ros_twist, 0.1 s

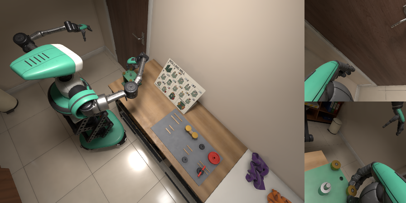R 514 8 152, -4 7 -100, -46 89 8, 16, tips 15 29 124, 25 62 125, 9 60 126, -10 43 56, -22 42 51. L 385 486 257, 18 11 -98, -85 -48 -21, 96, tips 15 12 123, 21 -106 124, 4 -106 125, -13 -107 122, -28 -104 102. Base. Camera 41 -733 1187, 35 31 -88, 76 -64 7

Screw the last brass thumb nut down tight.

right_twist: {linear: {x: -0.009, y: 0.029, z: 0.002}, angular: {x: -0.01, y: -0.01, z: -0.41}}
right_gripper: {position: 0.001}
right_thumb: {thumb_x: -0.001, thumb_y: 0.012, thumb_z: -0.007}
right_index: {index_x: 0.004, index_y: 0.010, index_z: 0.007}
right_middle: {middle_x: 0.002, middle_y: 0.016, middle_z: 0.014}
right_ring: {ring_x: 0.000, ring_y: 0.000, ring_z: 0.000}
right_little: {little_x: 0.000, little_y: 0.000, little_z: 0.000}
left_twist: {linear: {x: 0.000, y: 0.000, z: 0.000}, angular: {x: 0.00, y: 0.00, z: 0.00}}
left_gripper: {position: 0.096}
left_thumb: {thumb_x: 0.000, thumb_y: 0.000, thumb_z: 0.000}
left_index: {index_x: 0.000, index_y: 0.000, index_z: 0.000}
left_middle: {middle_x: 0.000, middle_y: 0.000, middle_z: 0.000}
left_ring: {ring_x: 0.000, ring_y: 0.000, ring_z: 0.000}
left_little: {little_x: 0.000, little_y: 0.000, little_z: 0.000}
cmd_vel: {linear: {x: 0.000, y: 0.000}, angular: {z: 0.00}}
